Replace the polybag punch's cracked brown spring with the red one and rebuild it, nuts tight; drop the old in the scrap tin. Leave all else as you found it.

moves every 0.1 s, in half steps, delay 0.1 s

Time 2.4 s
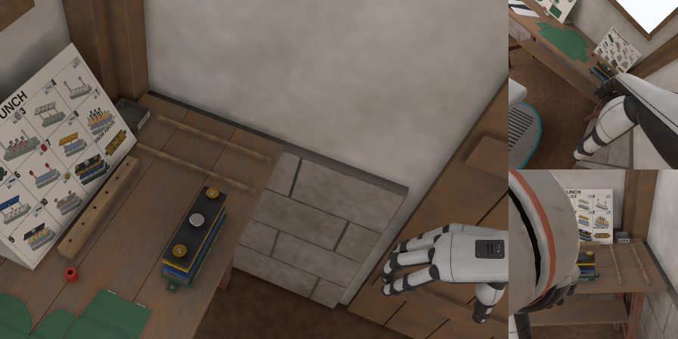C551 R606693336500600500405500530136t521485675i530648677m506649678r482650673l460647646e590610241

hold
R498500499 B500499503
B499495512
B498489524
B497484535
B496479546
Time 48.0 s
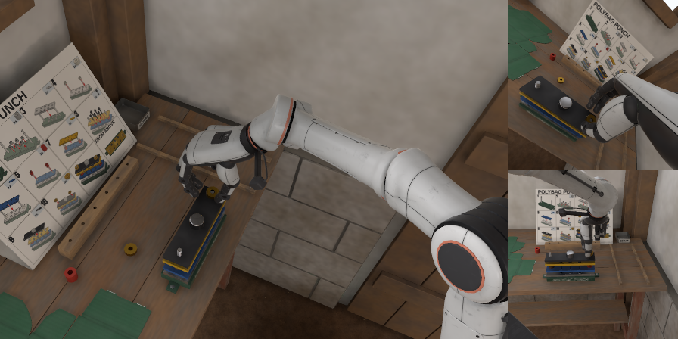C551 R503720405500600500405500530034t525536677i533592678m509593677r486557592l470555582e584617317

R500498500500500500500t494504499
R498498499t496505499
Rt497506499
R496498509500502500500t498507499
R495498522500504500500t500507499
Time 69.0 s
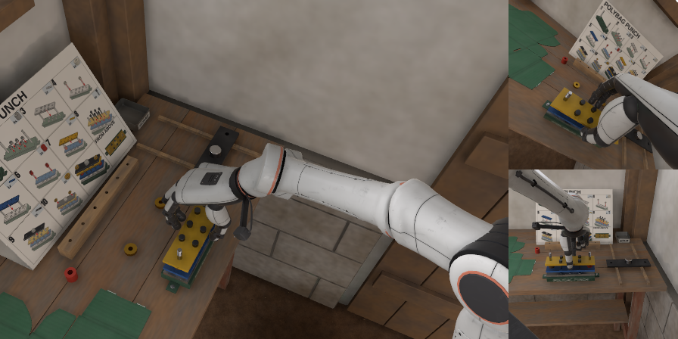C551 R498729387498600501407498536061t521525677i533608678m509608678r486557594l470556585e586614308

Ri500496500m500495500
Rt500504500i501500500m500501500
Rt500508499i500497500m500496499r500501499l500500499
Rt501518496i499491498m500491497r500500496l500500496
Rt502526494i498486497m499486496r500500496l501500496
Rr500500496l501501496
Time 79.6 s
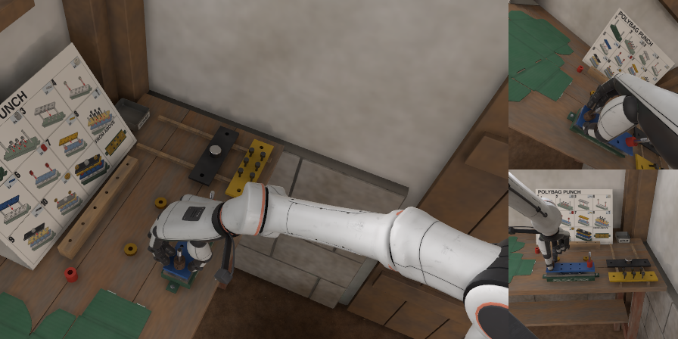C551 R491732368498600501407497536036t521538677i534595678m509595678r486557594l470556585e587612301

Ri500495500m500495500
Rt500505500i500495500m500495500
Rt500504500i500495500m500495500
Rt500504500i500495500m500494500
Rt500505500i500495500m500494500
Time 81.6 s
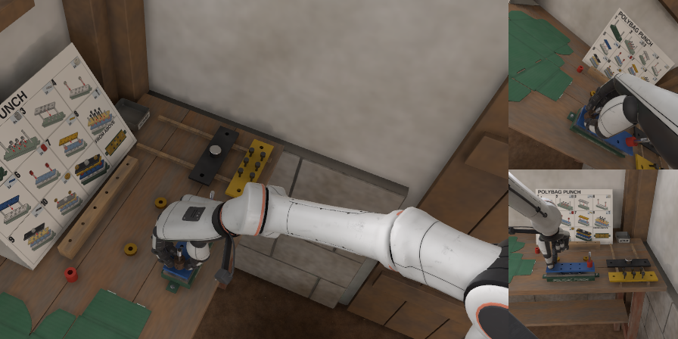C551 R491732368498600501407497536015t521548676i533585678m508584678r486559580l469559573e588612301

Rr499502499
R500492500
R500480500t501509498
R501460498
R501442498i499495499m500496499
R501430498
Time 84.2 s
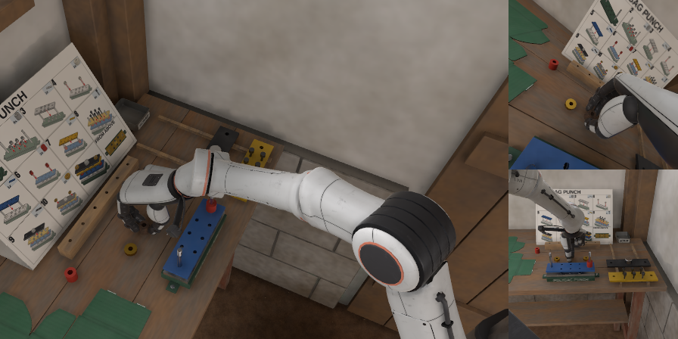C551 R468745395498600501407497536015t521548676i533585678m508584678r485561580l469560572e565628325

Rt501500500i500499500m500499500
Rt500499500i500501500m500501500
Rt500499500i500502500m500502500
Rt500498500i500503500m500503500
Rt500498500i500503500m500503500
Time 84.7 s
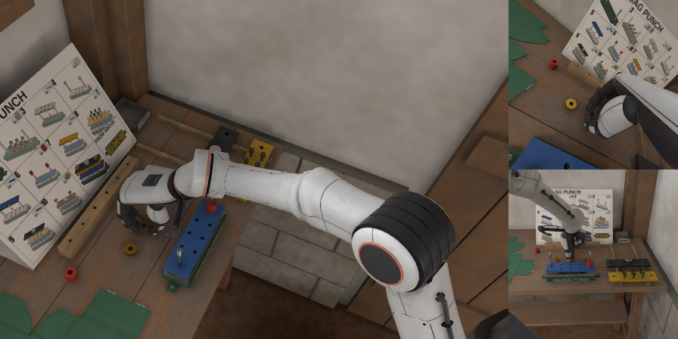C551 R468745395498600501407497536019t521546677i534586678m508586678r485561580l469560572e564628325

Rt500493500i500508500m500509500r500497504l501497503
Rr501496505l500498504
Rr500498508l501497508
Rr500499506l501499505
hold
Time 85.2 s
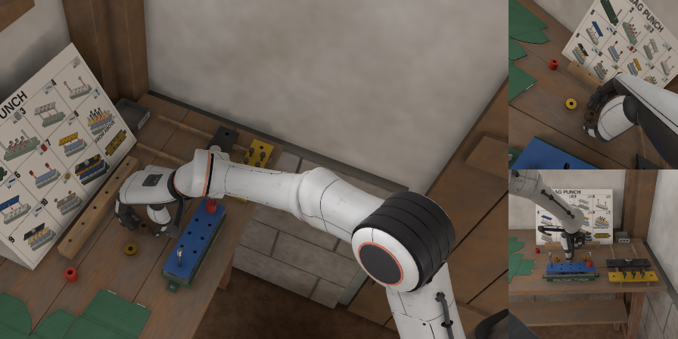C551 R468746395498600501407497536034t521539676i534595678m509595678r486557587l469556579e564628325

Rr500500503l500500502
R501486498r500500503l500500502
R501464498r500500503l501500502
R494448493500494500500r500500503l501500502
R484444482500488500500l501500502
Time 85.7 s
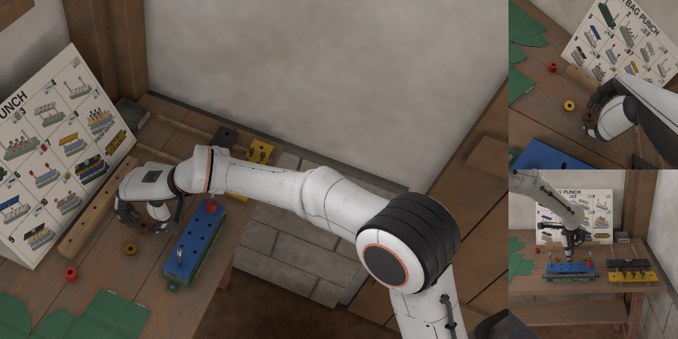C551 R468741395497600501407497536035t521539676i534595678m509595678r486557592l470556583e565627324

R470456469500478500500l500499502
R458478457500470500500
R449492451500466500500
R448498449498466499500
R448496449497464501500
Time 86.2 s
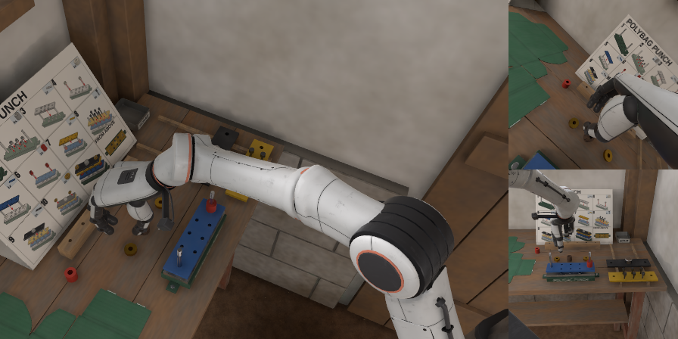C551 R457733385498600501401498512035t521539676i534595678m509595678r486557594l469555585e563627322

R448498449499464502500
R448496449499464502500
R446496448497464501500
R451498452497466501500
R453498453499468502500
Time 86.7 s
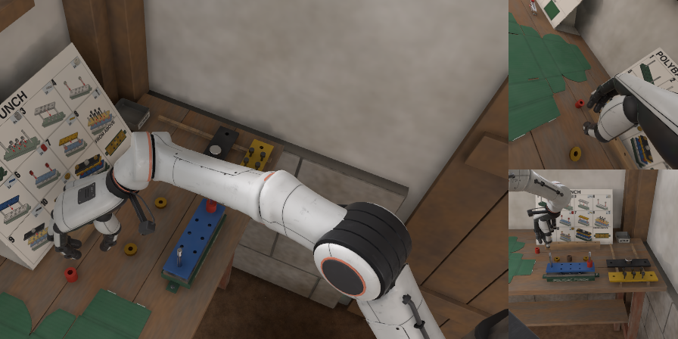C551 R442733371498600500403498477035t521539676i534595678m508595678r486557594l469555585e554635324

R462496462499474502500
R471498472497482501500
R485498485497490501500
hold
hold
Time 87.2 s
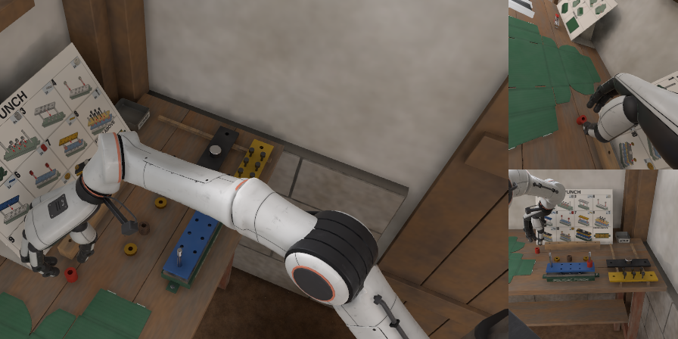C551 R434733364498600499409498460035t521539676i534595678m509595678r486557594l469555585e546643326

R503498499499500502500
hold
hold
R501516498
R500534496
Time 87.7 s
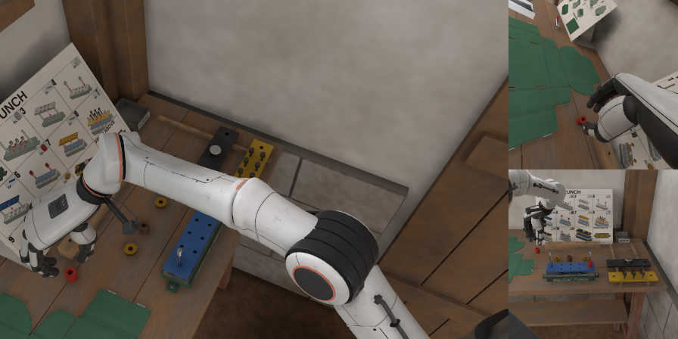C551 R434733364498600499409497460035t521539676i534595678m509595678r486557594l469555585e546643326

R500546496
R501546498
R503536499
R503522499
R503510499
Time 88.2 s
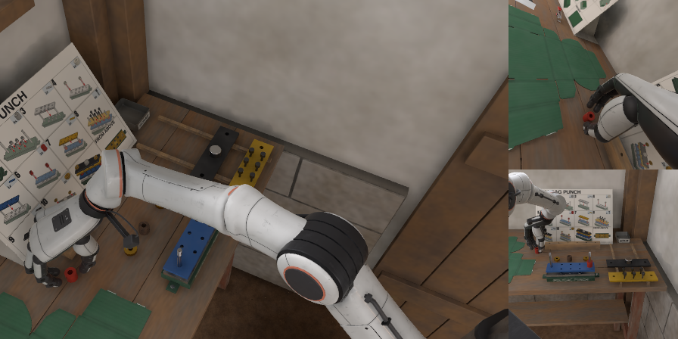C551 R433744363498600499409498460035t521539676i534595678m509595678r486557594l469555585e544646327

hold
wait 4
R503496499
hold
hold
hold
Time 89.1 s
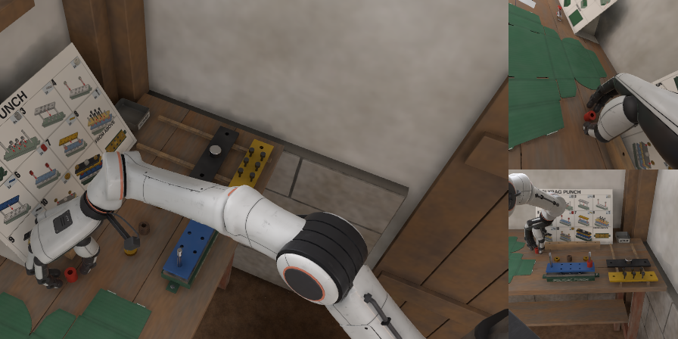C551 R433745363498600499409497460035t521539676i534595678m509595678r486557594l469555585e543646327

Rt500505500i500494500m500494500
hold
Rt500504500i500494500m500494500
Rt500504500i500494500m500494500
Ri500494500m500494500
Rt500504500i500494499m500494499
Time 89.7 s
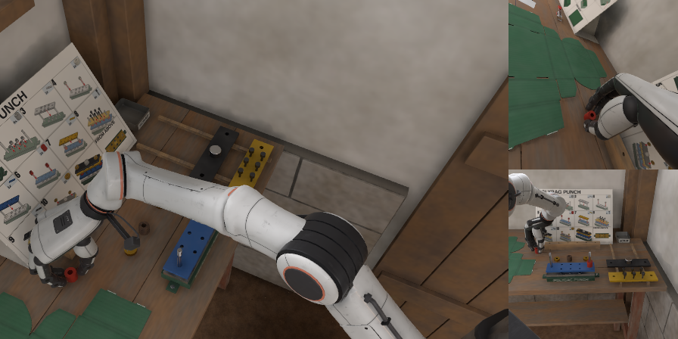C551 R433745363498600499409497460019t521545677i534586678m508586678r486557594l469555585e543646327

Rt500504500i500494499m500494499
Rt500501500i500499500m500499500
Rt500505498i499498499m500499499r500500499l501501499
Rt501509497i499497499m500497498r500500496l501501496
Rt501510497i499495498m500496498
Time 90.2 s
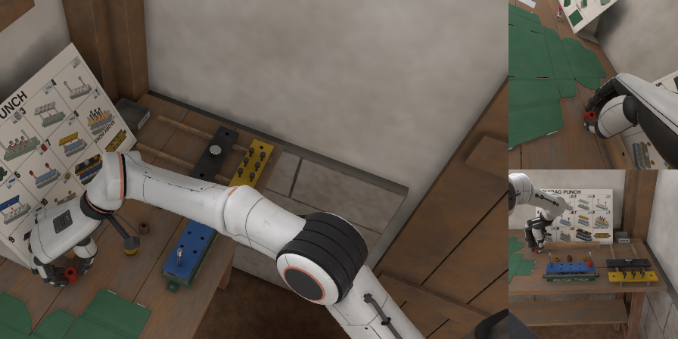C551 R433745363498600499409497460014t521547676i534582678m509582678r486557593l470556584e543646327

Rr500500496l501501496
R503490499m500495498r500500496l501501496
R503476499r500500496
R509458500500502500500r500501496l500501497
R520440500500508500500r500501496l500501497
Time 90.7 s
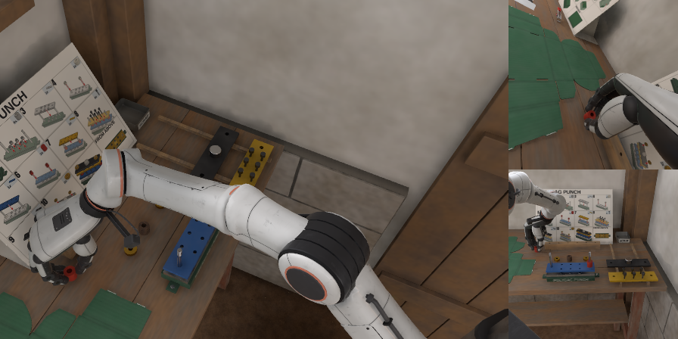C551 R434742363498600499408497460013t521547676i534582678m509582678r486557586l470557578e544646327

R544432500500516500500
R570434500500526500500r500501496l500501497
R587442501500534500500
R591444501501536498500
R593446502499536497500r499502499l500501499
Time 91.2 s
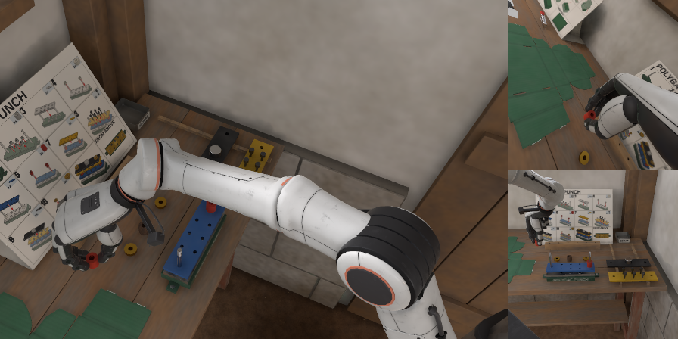C551 R450726364496600500402496482013t521547676i534582678m509582678r486558581l469559573e559628319

R591446501499536497500
R592452503502536496500
R593460506502536496500r500502499
R595474511500536496500
R595490518500534496500
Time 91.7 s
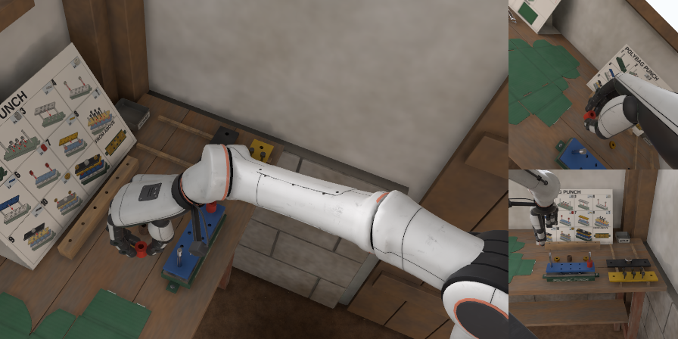C551 R475713365496600501402496517013t521547676i534582678m509582678r486561580l469560572e582613303

R578500517500528496500
R558504512500520496500
R534502508502510496500
R514502504
hold
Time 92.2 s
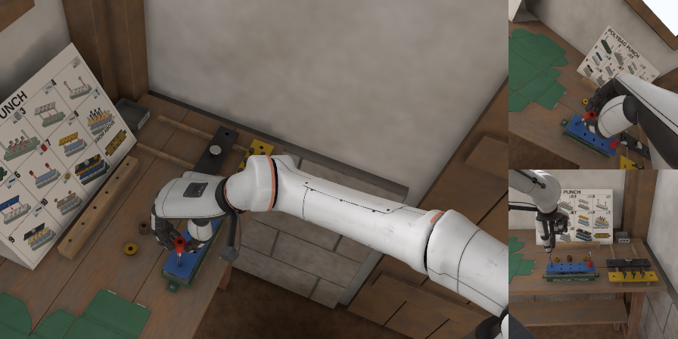C551 R491713368497600501407496536013t521547676i534582678m509582678r486561579l469560572e594610294

hold
hold
hold
R499498497500502500500
hold
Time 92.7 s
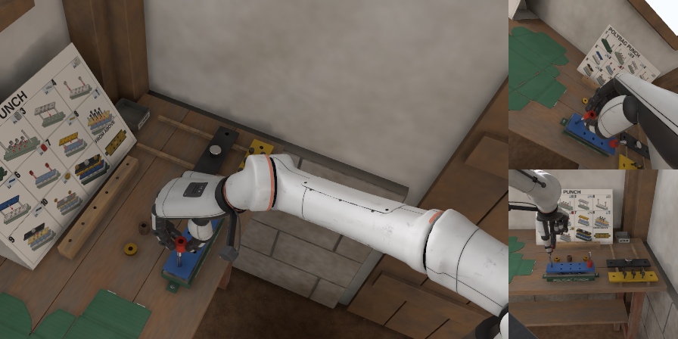C551 R491713368498600501407497536013t521547676i534582678m509582678r486561579l469560572e594610294

R500500500500500500500
R500500500
hold
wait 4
R500502500
R498506499
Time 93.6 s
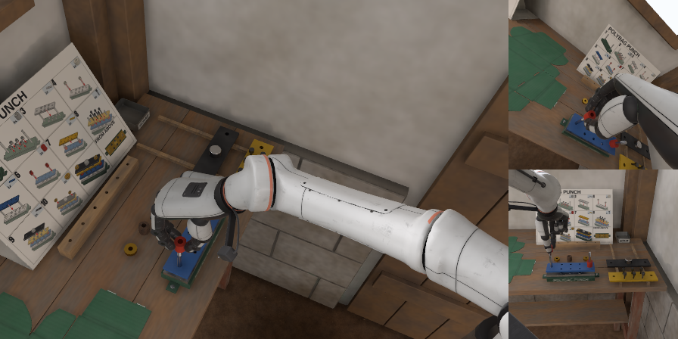C551 R491713368498600501407498536013t521547676i534582678m509582678r486561579l469560572e594610294

R498510499
R499510497
R499512497
R501514498
R501510498
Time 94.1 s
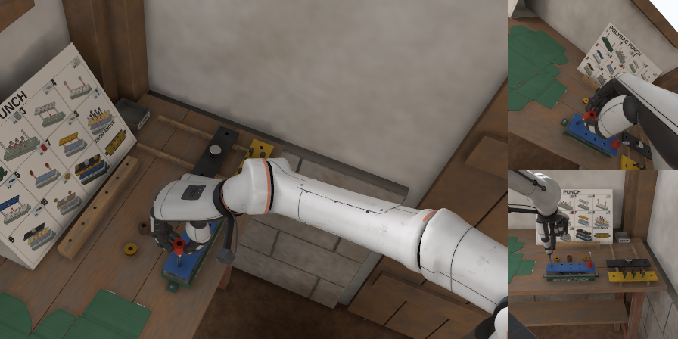C551 R490716368498600501407498536013t521547676i534582678m509582678r486561579l469560572e593610295

hold
hold
hold
Rt502509498
hold
hold
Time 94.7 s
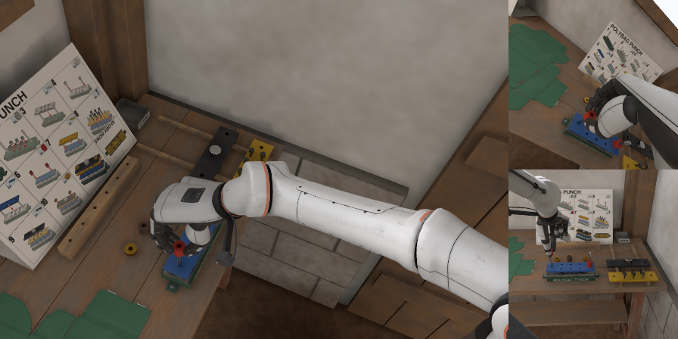C551 R490717368498600501407498536013t522547676i534582678m509582678r486561579l469560572e592610296

R500516500
R500532500
R501542498
R501542498
R501542498
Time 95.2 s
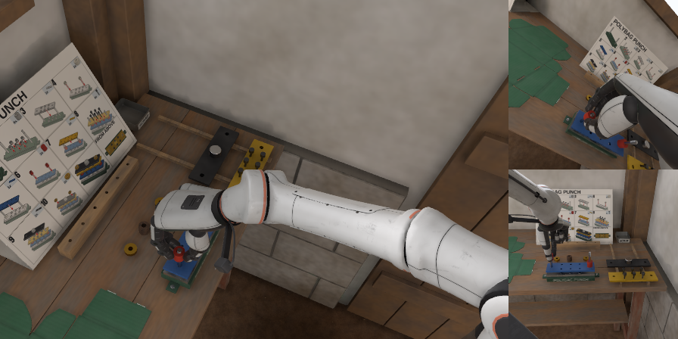C551 R490724368498600501407498536013t522547676i534582678m509581678r486561579l469560572e590611298

R501536498
R503526499
R501518498
R500508500
R501502498
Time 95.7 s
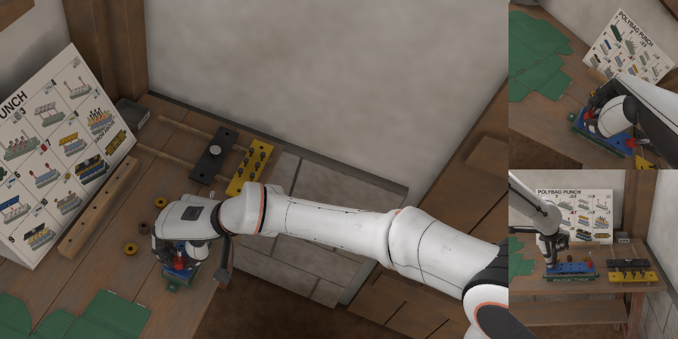C551 R490732368498600501407498536013t522547676i534582678m509581678r486561579l469560572e587612301

Rt501510497m500497499
hold
Rt501507498i499496499m500498499
Rt500502500i500499500m500499500
Rt500499500i500501500m500501500
Rt500499500i500501500
Rt500498500i500502500m500502500
Rt500498500i500502500m500503500
Rt500494500i500507500m500508500r500499502l500499502
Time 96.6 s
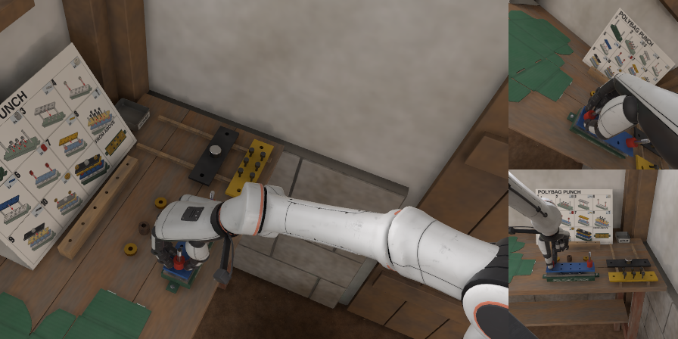C551 R490733368498600501407498536017t522545676i534584678m509583678r486561579l469560572e587612301

Ri500508500m500509500r500500505l500500504
Rt500497500r500499506l500498505
Rr500495506l501497508
R500494500r500496506
R500474500i499501500r500499506l501500502
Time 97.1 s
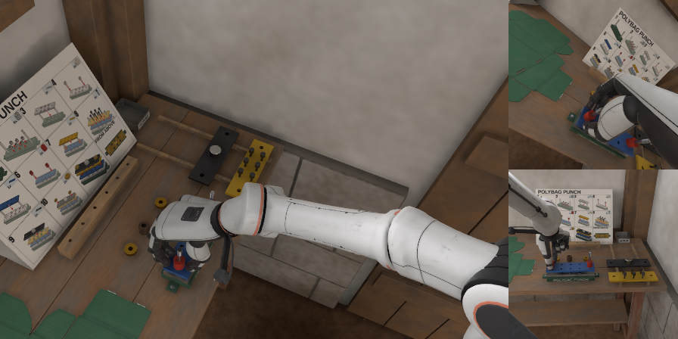C551 R490733368498600501407498536031t522540676i534592678m509593678r486559586l469557579e587612301

R502448501t500498500i499503500m500502500r500501505l501500502
R505422504t500492500i500508500m500508500r500500503
R510412517t500487500i500513500m500513500
R526434551t500484500i500516500m500516500r500500501l500499502
R541470581
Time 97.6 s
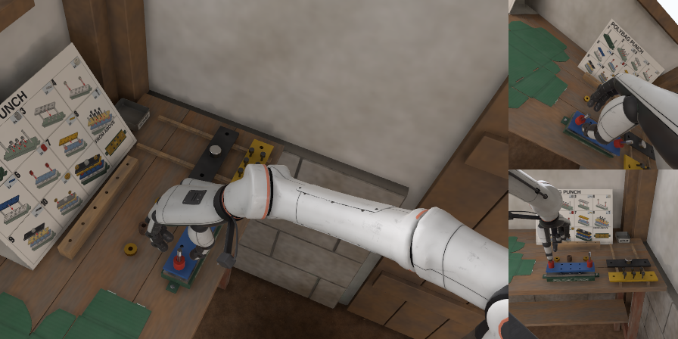C551 R491718370497600501407497536048t522532677i534601678m509602678r486557593l470556583e592610296

R549492598i500505500
R548498600
R549500598
R549500598
R551498599
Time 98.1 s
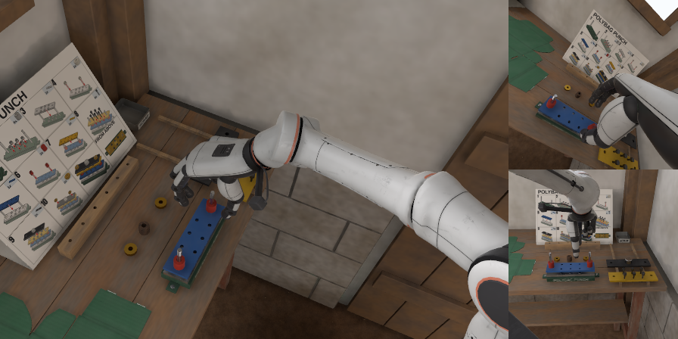C551 R504714395498600501407498536070t521521677i534612678m509612678r486557594l469555585e590613306

R550500596
R547510593
R547524593
R546540588
R543548582
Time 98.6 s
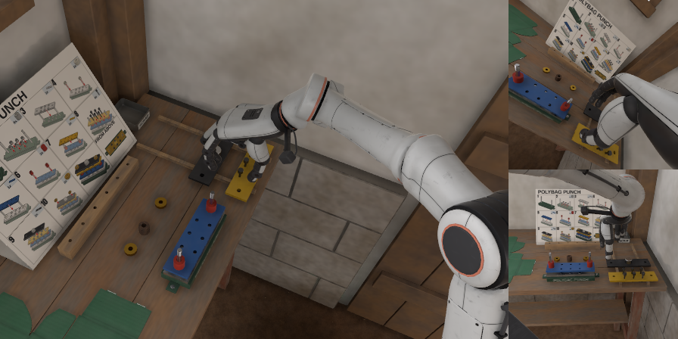C551 R517716422498600500407498536070t521521677i534612678m509612678r486557594l469555585e588619324

R540552579
R536548573
R529536554
R519524537
R508510517
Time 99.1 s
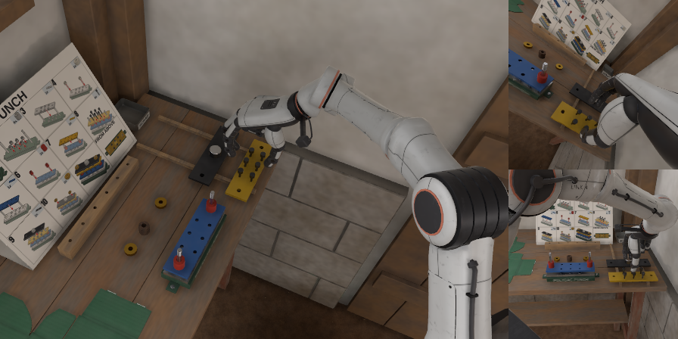C551 R528730442498600500407498536070t521521677i534612678m509612678r486557594l469555585e588630341

hold
hold
hold
hold
hold
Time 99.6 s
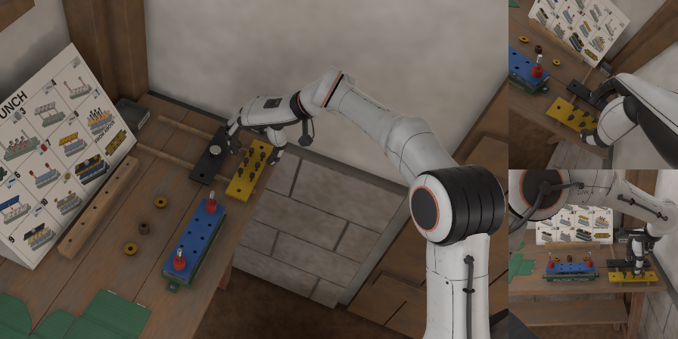C551 R529731445498600501407498536070t521521677i534612678m509612678r486557594l469555585e588631343

R497498497
hold
hold
hold
R499518497
R499540497
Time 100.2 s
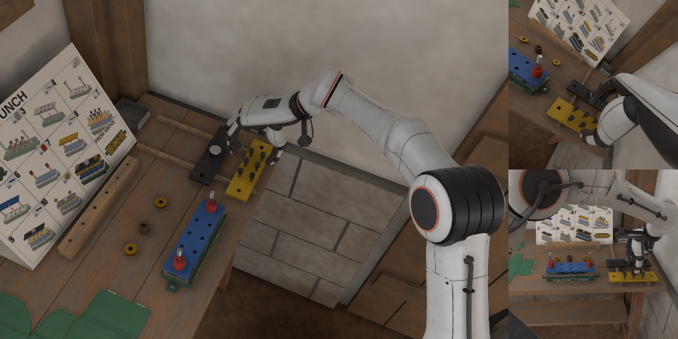C551 R529731445498600501407498536070t521521677i534612678m509612678r486557594l469555585e588631343

R499554497
R501552498
R501542498
R501528498
R499512497
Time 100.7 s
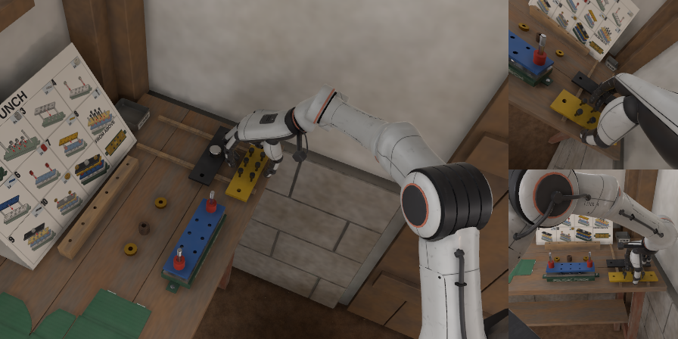C551 R529744445498600501407498536070t521521677i534612678m509612678r486557594l469555585e587635347

hold
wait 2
Rt500507500i500495500m500495500
hold
Ri500495500m500495500
Rt500499500i500495500m500495500
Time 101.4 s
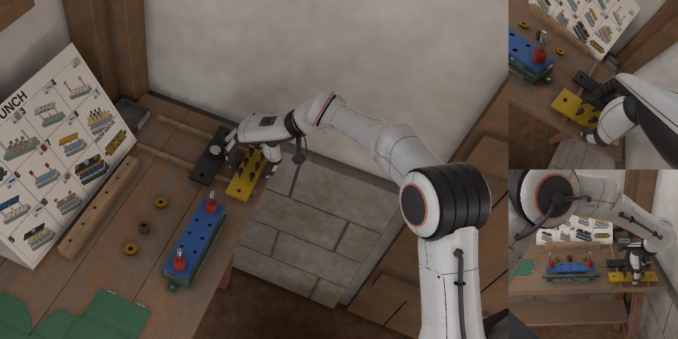C551 R529745444498600501407498536061t522526677i534608678m509608678r486557594l469555585e587636347

Ri500495500m500495500
Ri500495500m500495500
Ri500499500m500499500
Rt500511499i500496499m500496499r500500498l501500498
Rt501522496i499492498m500492497r500500496l501501496
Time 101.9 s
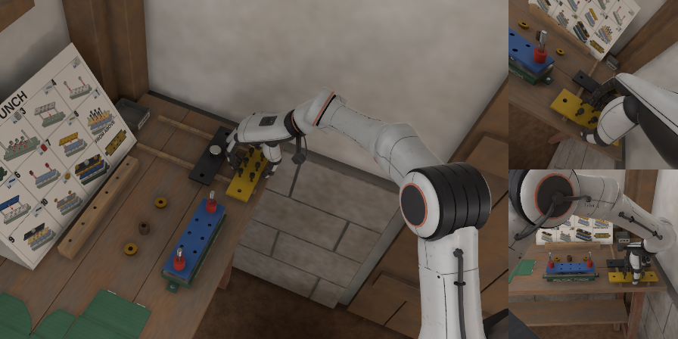C551 R529745444498600501407498536056t521525677i534602678m509602678r486557594l469555585e587636347

Rt502528494i499488497m500488496r500500496
R501490498r500500496l501501496
R499476497t502527494i498485497m499486496r500500496l501501496
R499452497r500500496
R498426495r500501496l500501497
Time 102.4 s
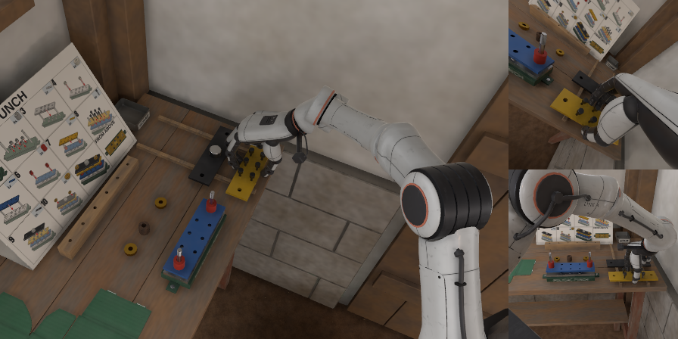C551 R529744444498600501407498536052t521528676i534602678m509602678r486557588l470557579e587635346

R493404486i499486497r499501496l500501497
R484394471
R475396456t502528494r499501496l500501497
R471400448
R465420435
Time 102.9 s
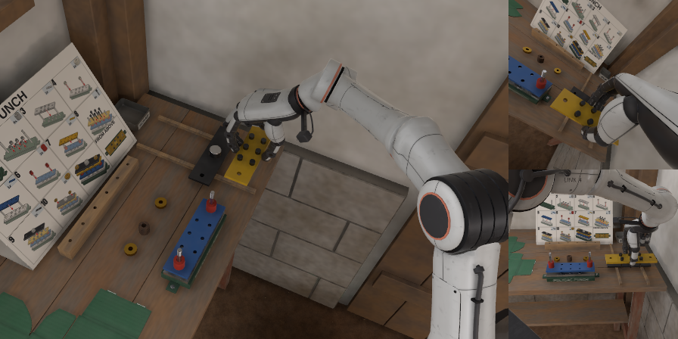C551 R526720439498600502407497536052t521528676i534601678m509601678r486558582l469558574e588626336

R457450418r500502499l500501499
R449478403
R448490401
R449496401r500502499
R448496401
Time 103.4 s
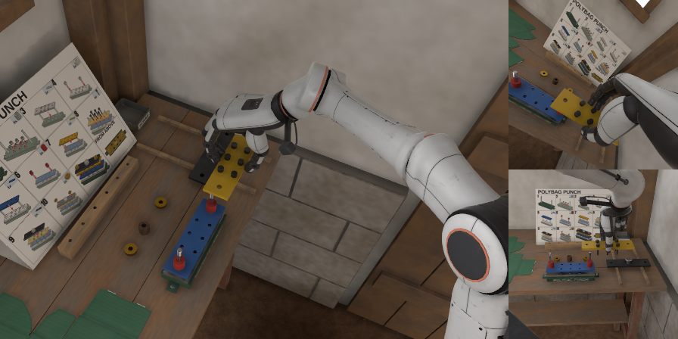C551 R514709417498600502407498537052t521528676i534601678m509601678r486560580l469560572e589616318

R448496401
R449496401
R456504415
R469518436
R482530461
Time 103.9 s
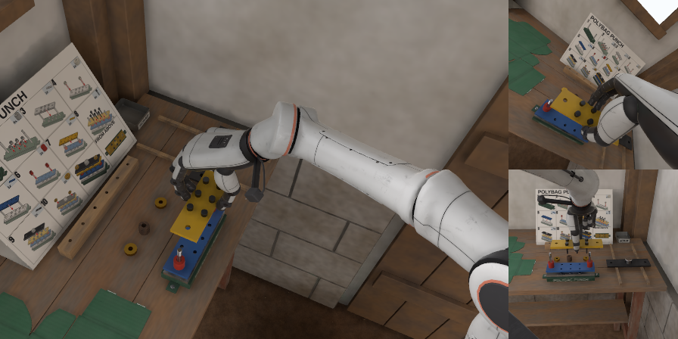C551 R499709391498600502407498536052t521528676i534601678m509601678r486561579l469560572e590612303

R492534483
R498526495
R503512499
hold
hold
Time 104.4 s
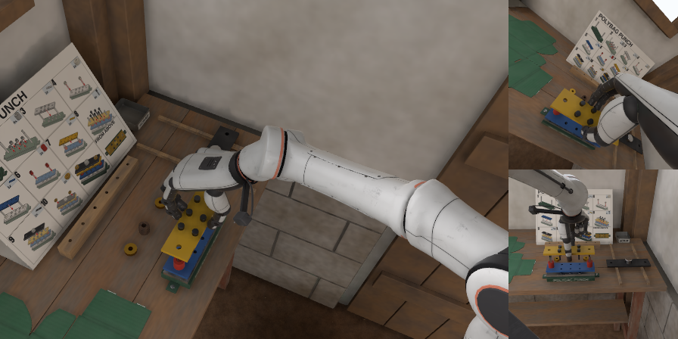C551 R497717386498600501407498536052t521528676i534601678m509601678r486561579l469560572e589612304

hold
hold
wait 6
R503500499499500497500
R502506501497500497500
R500512500
